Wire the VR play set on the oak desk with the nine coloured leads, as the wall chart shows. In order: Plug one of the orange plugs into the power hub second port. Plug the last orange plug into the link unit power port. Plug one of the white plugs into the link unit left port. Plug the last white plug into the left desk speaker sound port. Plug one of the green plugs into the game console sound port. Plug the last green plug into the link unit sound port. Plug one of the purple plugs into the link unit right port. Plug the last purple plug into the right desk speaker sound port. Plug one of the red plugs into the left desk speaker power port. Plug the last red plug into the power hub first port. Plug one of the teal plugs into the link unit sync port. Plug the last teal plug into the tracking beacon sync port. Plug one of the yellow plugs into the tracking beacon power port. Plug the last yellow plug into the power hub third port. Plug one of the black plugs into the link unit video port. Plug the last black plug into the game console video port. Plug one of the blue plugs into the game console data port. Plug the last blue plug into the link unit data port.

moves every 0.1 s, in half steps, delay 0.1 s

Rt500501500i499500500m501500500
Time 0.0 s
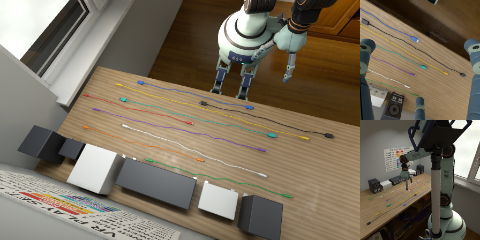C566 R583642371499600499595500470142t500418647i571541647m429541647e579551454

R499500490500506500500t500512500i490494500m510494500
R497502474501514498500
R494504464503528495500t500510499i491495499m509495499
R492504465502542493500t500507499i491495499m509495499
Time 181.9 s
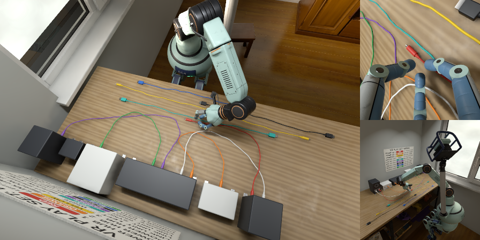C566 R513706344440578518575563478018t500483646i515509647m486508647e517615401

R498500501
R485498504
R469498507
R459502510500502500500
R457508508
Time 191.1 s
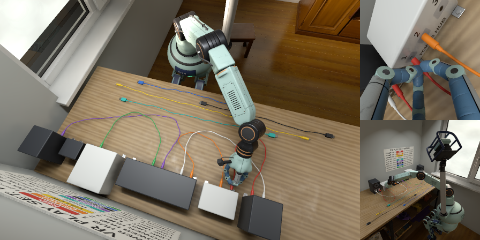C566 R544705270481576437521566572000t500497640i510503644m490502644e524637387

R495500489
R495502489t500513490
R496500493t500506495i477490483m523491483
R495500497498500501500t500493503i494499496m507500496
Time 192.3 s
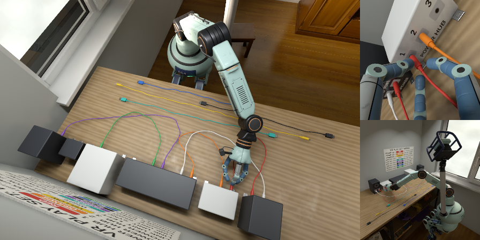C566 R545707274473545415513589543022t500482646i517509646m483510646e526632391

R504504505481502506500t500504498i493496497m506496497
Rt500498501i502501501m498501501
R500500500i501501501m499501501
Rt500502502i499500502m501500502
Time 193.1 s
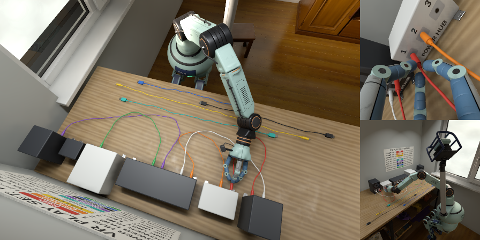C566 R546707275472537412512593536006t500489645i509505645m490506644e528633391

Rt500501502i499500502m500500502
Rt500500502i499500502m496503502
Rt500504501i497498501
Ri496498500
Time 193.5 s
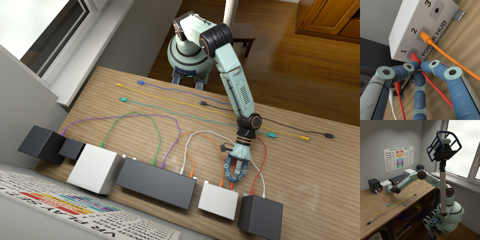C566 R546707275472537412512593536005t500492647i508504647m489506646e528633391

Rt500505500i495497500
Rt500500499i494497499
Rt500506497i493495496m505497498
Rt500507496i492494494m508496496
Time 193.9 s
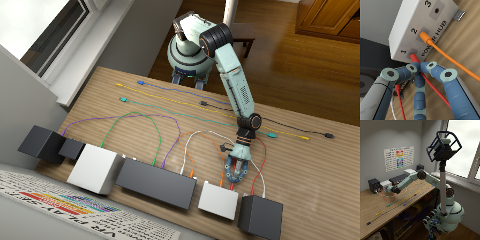C566 R546707275472537412512593536001t500495646i505504648m487507646e528633391

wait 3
Rt500504498i494496496m506497498
Rt500498499i499499498m503499499
Rt500492500i506503499m500501500
Rt500490501i508504500m498501501
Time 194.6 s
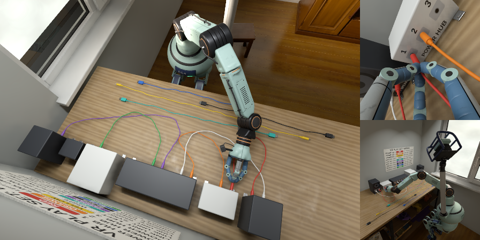C566 R546707275472537412512593536003t500493646i507503646m489507646e528633391

Rt500491501i507505500m498501501
Rt500496501
Rt500499500i501501500
hold
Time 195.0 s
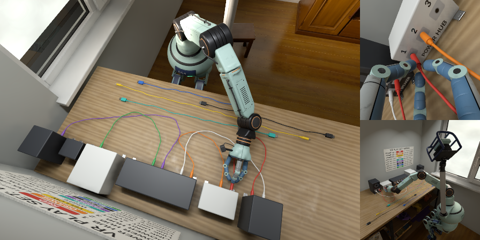C566 R546707275472537412512593536014t500485647i513508646m487507647e528633391

R502500499500498500500t500503499i498499499m503498499
R502502499t500508496i491495495m510494494
Rt500505500i496498500m504498500
Rm502499501
Rt500501502m501500502
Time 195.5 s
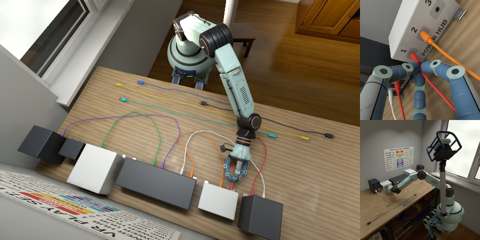C566 R546707275472537411511593536004t500491645i509505645m491505645e528633391

Rt500504501i497498501m503498501
Rt500505500m504498500
R499500498t500503500i496497500m505497500
Rt500500499i494497499m506496499
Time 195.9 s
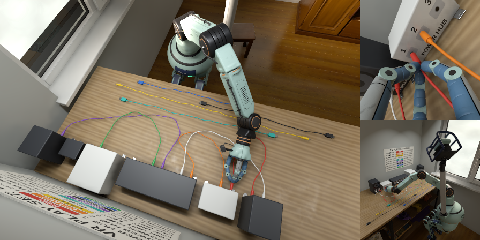C566 R546707275472537411511593536002t500493648i509505648m492505648e528633391

Ri494496499m507496499
R499500496t500508496i490494494m510494494
hold
hold
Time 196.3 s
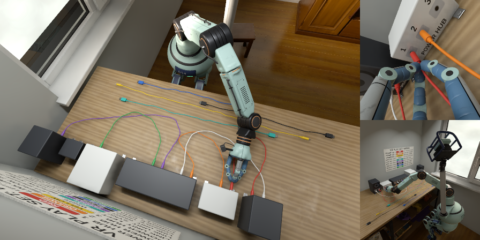C566 R546707275473538411511593536000t500495646i508504648m494503648e528633391

hold
hold
R498496494
R497492490
R494492487
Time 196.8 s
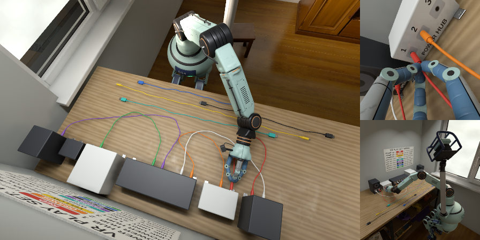C566 R546707275472538412511593536000t500496646i508505648m494504648e528633391

R491494484
R491498482
R488498481
R488498481
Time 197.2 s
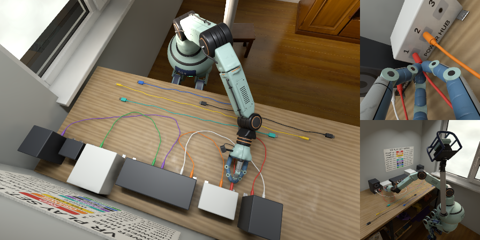C566 R546706273473538412511593536000t500497646i509505648m494505648e527633391

R489498482
hold
R489500482
hold
hold
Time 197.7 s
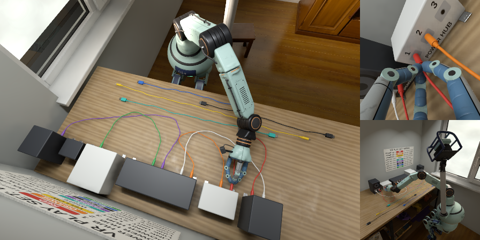C566 R545705273473538412511592536000t500497645i509506647m494505648e527633391

R491502490
R493502496t500499500i495496497m504496497
R495500497t500490501i503500498m496501498
R496498499t500484501i508504499m490505499
R496496501t500484502i509504500m489505500
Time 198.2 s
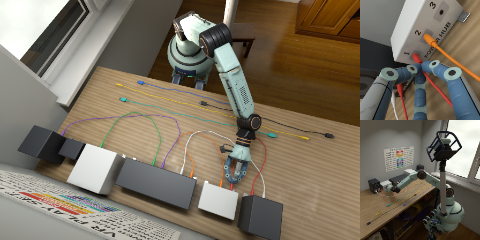C566 R545706273473538412511593536004t500492646i510506646m491505646e527633391

R500490506500498500500t500491501m491505501
R506478519504492501500t500497500m496502500
R512468534509486504500i501501500
R518460547516474506500
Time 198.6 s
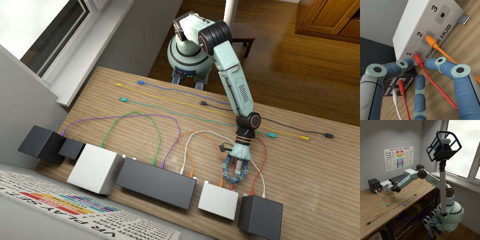C566 R546702276476539411509592538025t500480647i518510647m482510647e525626394

R522460554521462507500
R529462565523452508500m501500500
R538470574525446507500t500497500i503501500m498501500
R545478577523442508500
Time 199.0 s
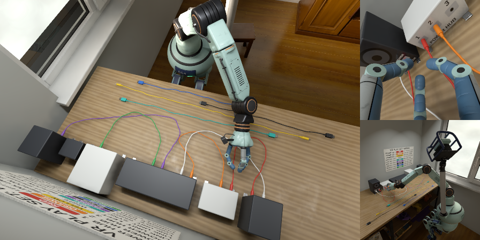C566 R552695289499551414490585551025t500480646i518510647m482510646e516610406

R549488575521440507500t500498500i502501500
R553492576518436505500
R553496576516438504500
R547498570513444502500
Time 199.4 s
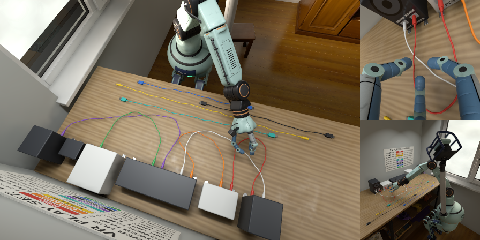C566 R564692306531563429462577552030t500477647i520511647m480511646e510602414

R540498559508450500500
R539500555505452496500
R546506560505446494500
R550516558505442494500
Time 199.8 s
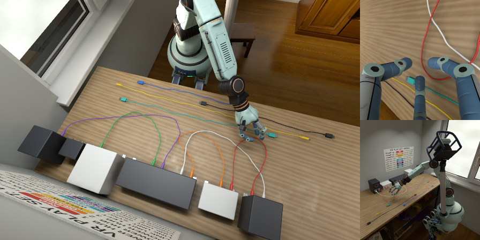C566 R574692320554567448445574538030t500477647i520511647m480511646e508601416

R545534547507446494500
R536550531509454493500
R525556514509472495500
R516548504506486498500
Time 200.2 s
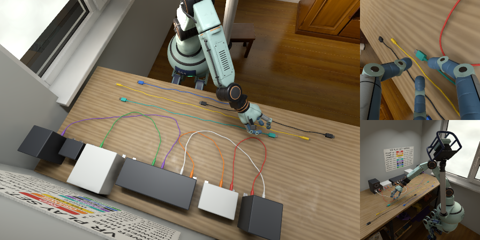C566 R583700329570566474437575520030t500477647i520511647m480511646e511607408

R509526502
hold
hold
hold
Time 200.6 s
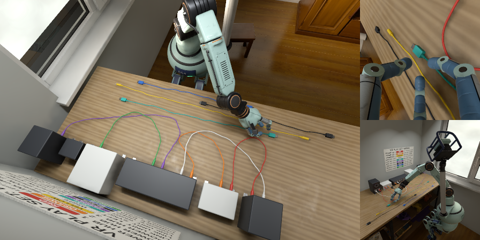C566 R585705330571567478436575519030t500477647i520511647m480511646e512609405

R511502495502500499500
R524502491
R536504488501498502500
R540506486
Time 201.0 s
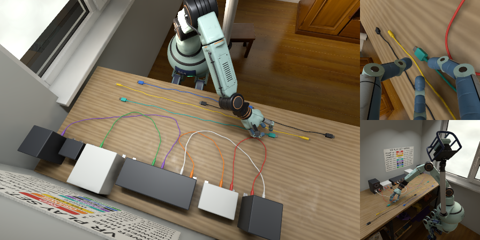C566 R589706328571567479436574519030t500477647i520511647m480511646e514611404

R536512488500498500500
R530516489
R523520491
R513522496
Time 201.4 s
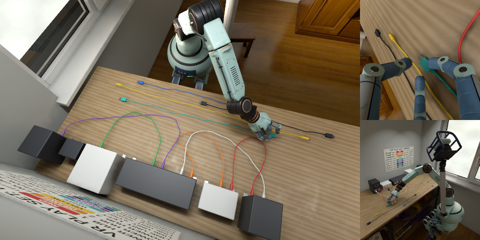C566 R596709326571567480435574519030t500477647i520511647m480511646e518616400

R506518498
R502514499
R501508498
R498502494
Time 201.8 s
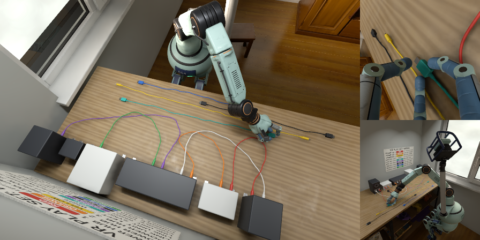C566 R597712325571567480436574519030t500477647i520511647m480511646e519618399

R498500492
R498502492
R498502494
R498502494
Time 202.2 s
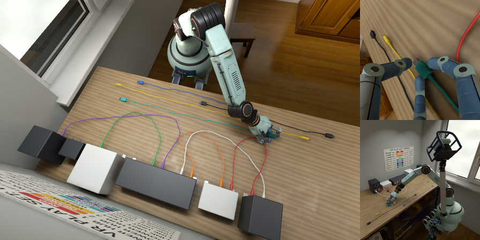C566 R596712324571567480436574519030t500477647i520511647m480511646e519619398

R499504496
R499506498
hold
hold
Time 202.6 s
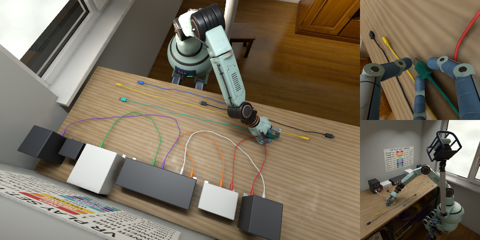C566 R596713323571567479436574519029t500477647i520510646m480511646e519619398

hold
R500504500i501502501
Rt500505500i496499500m504499500
hold
Rt500505500i496499500m504499500
Rt500503500i496499500m504499500
Rt500505498i493497497m507497497
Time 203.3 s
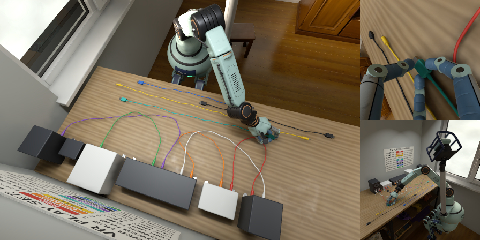C566 R596713323571567479436574519021t500482647i517508646m483509646e519619398

Rt500512494i484492491m516492491
Rt500515491i479489486m521489486
R500496500t500510494i481492489m519492489
R500492500t500508496i477492486m523491486
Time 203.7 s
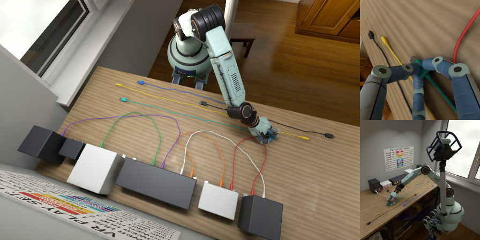C566 R596713323571567479436574519009t500493641i515503644m485504644e519619398

R500492500t500515490i467487474m532486475
R500492500
R500488500m532487475
R500484500t500512491m533488475
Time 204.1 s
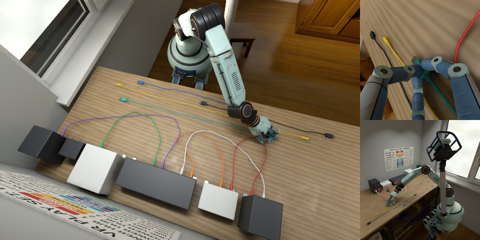C566 R596712323571567479436574519007t500495640i514503644m486503644e519618399

R500480500t500512492
R500478500i467488474
R500476500t500511493
R500478500
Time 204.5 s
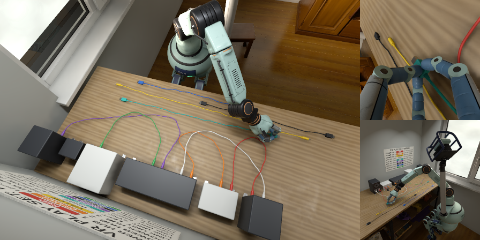C566 R596707323571567479436574519006t500495640i514503644m486503644e518616400

hold
R500496500
Rm534489474
hold
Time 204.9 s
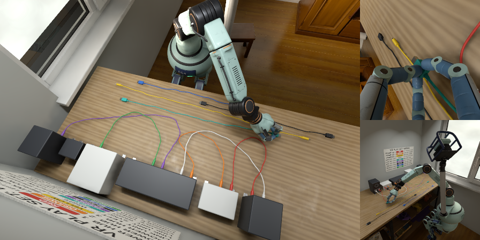C566 R596705323571567479436574519006t500495640i514503644m486503644e518615401

R500496500t500510494i466489473
R498476499498500499500
R491452498495504497500m534489474
R475436499496514499500
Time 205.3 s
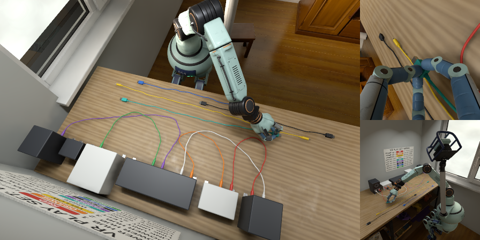C566 R596701323572566478436575518006t500495640i514503644m486504644e516613403

R455428496496524501500
R433430492496534501500i465489472m535489473
R416438489498538501500t500509495
R405448488499542502500
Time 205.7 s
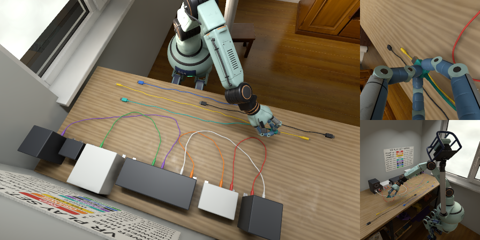C566 R584687322566565462441576528006t500496640i514503644m486504644e509602415

R401460487499544502500
R397472488500544500500t500508495
R392480487500544500500i464489471m535489472
R392488485498544501500
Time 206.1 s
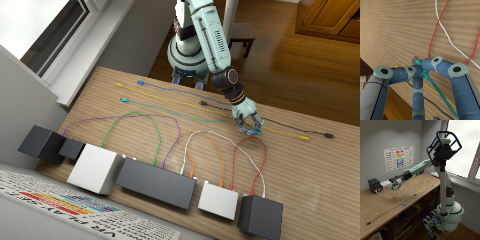C566 R562678318551565443453576545006t500496640i514503644m486504644e502595426

R394494485498544501500t500508496m536489472
R414500489500536500500t500507496
R424506491500532500500
R396516484498542499500
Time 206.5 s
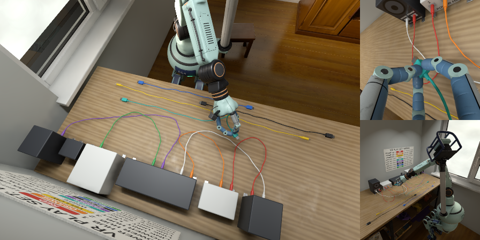C566 R541676315533564430469577556006t500495640i514503644m486504644e498592431

R357526479496558499500i464489470
R362530482496556499500i463489470m536489471
R389534484498544501500
R403544482498540501500t500506497
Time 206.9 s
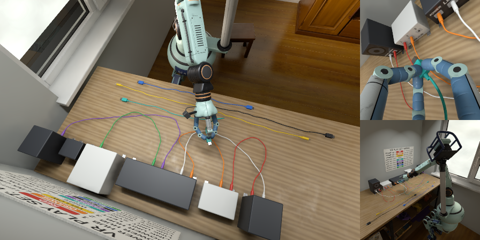C566 R513681311506561421492579561006t500495640i514503644m486504644e496593430

R406552477498540501500m537490471
R410562470496538499500i463489469
R423566464496534499500
R440566459496528501500
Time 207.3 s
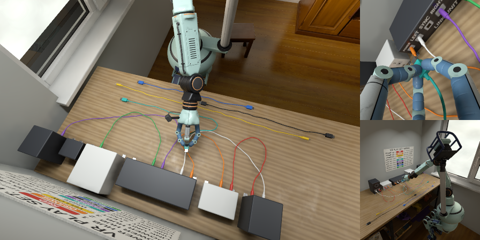C566 R493692305485560421510580559007t500495640i514503644m486504644e495599418

R457560460498520501500t500505497
R473550464498512501500m537490470
R483538470501506502500
R493522481t500505498i462490469
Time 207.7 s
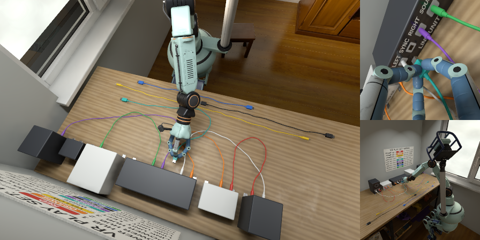C566 R484704297475559423517581556007t500495640i514503644m486504644e495607407

hold
Rm537490471
hold
R499500498498500501500t500504498
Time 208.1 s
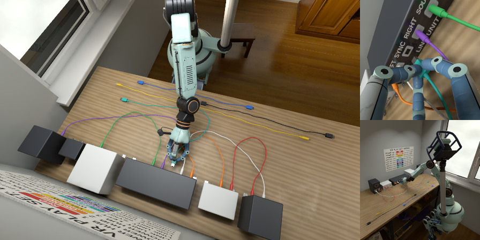C566 R484705296475559423517581557007t500495641i514503644m486504644e495608406

R499500488496502501500
R495502476494504502500m537490470
R495502476494504502500
R494500481
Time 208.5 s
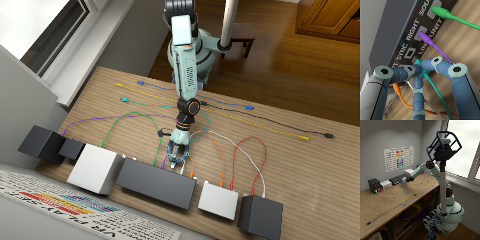C566 R483706292473556422517583554007t500495641i514503644m486504644e496610403

R496500487t500503498
R497500488
R497500490t500503499i462491469
R498500492t500516489i467486474m533485475
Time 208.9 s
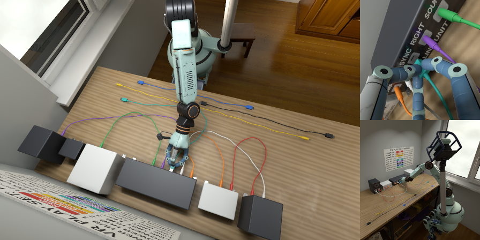C566 R482705289472556422517583553007t500495640i514503644m486504644e496612402

R498498494
hold
Rt500515490
hold
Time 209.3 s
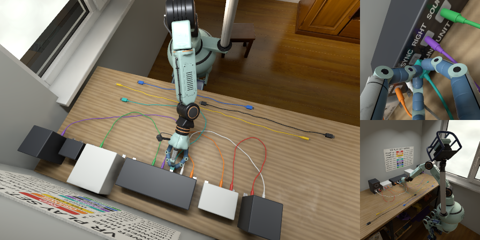C566 R482705289472556422517583553006t500496640i514503644m486504644e495612402

hold
R496500495502498499500
R493498491502496499500
R493498490502494499500
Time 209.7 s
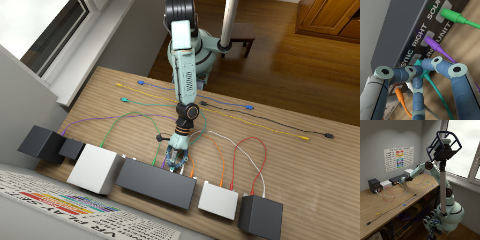C566 R482705288474557422517582554006t500497640i514503644m486504644e495612402

R492500488501494498500
R495500489
R494500485
R493500483
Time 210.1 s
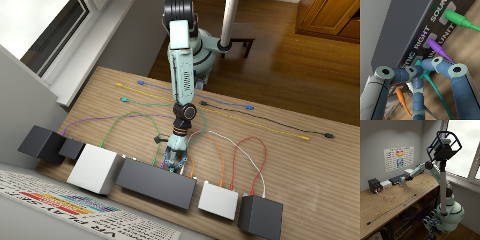C566 R481705287476558422516582555005t500497639i514504644m486504644e494612402

R493502483
hold
hold
R496500495t500510494i473487482m527488482
R498500499t500503498i490495495m510495495
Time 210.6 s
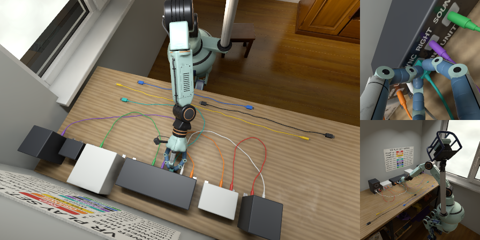C566 R481705286477558422516582555005t500498639i514504644m486504644e494613401

R498498499t500499500i501500500m499500500
R500496500t500497500i502502500m498502500
R501494504t500495500i504502500m497502500
R503490512
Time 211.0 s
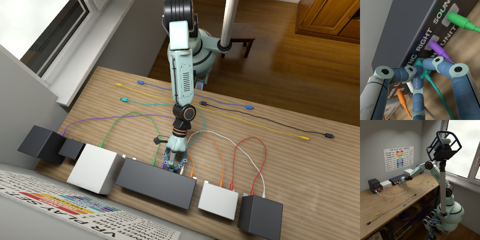C566 R481705287476558422516582555011t500495640i516505645m483506645e494612402

R505478526500504500500i501501499
R505466540500508500500t500497501i500501500
R497458561502522499500t500492504i501503501m500502501
R487458579503536497500t500489505i501504502m499503501
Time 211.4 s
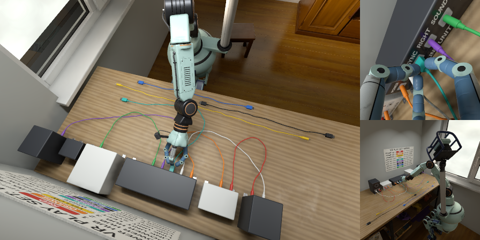C566 R482699293473557423519582554016t500491640i518507645m481507645e495605409

R469468594503546497500t500490504i502503501m499504501
R451478604503552497500t500493503i501502501
R436488604503556497500t500496502
R433496598505556496500
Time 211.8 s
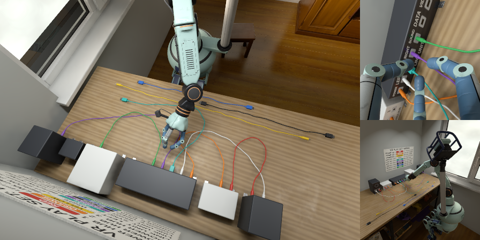C566 R473692314450559437538581545028t500479646i519510646m481511646e496598420

R429500600505556496500i500501500
R427500600503556497500t500499500
R428500598503556497500
R428500598503556495500
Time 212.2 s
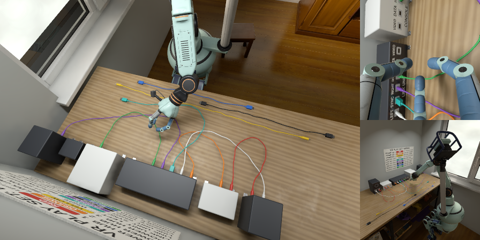C566 R457692336432562462556578527029t500477646i520511646m481511646e494595425

R428502598505556494500
R426502598505556496500
R425508594503554497500
R427516592503554497500
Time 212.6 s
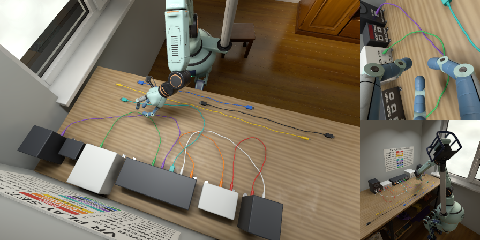C566 R442693358425565492565576504029t500477646i520511646m480511646e491594428

R435532577503550497500
R446548559503542497500
R463554538502524499500
R479550521502508499500
